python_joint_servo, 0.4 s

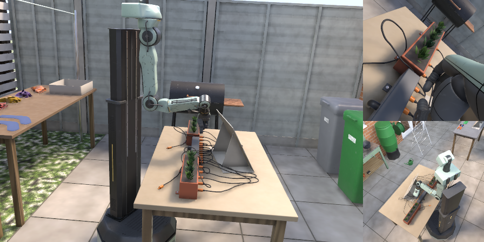R joints -23 -3 105 30 -100 -90, 363 218 126, 11 -9 -99, -46 88 -13, 8, tips 22 37 129, 24 75 131, 8 52 90, -13 48 79. Torso joints 830. Base. Camera 1224 -1509 803, -49 82 -30, 85 52 5
arm.servo_j([-0.397, -0.048, 1.828, 0.530, -1.751, -1.578])
arm.gripper.move(0.008)
arm.move_thumb(0.022, 0.037, 0.129)
arm.move_index(0.024, 0.075, 0.131)
arm.move_middle(0.008, 0.052, 0.090)
arm.move_ring(-0.013, 0.048, 0.079)
torso.move(0.830)
base.move(0.000, 0.000, 0.000)

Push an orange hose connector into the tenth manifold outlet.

arm.servo_j([-0.372, -0.148, 1.775, 0.538, -1.874, -1.948])
arm.gripper.move(0.007)
arm.move_thumb(0.022, 0.037, 0.128)
arm.move_index(0.024, 0.076, 0.131)
arm.move_middle(0.008, 0.053, 0.089)
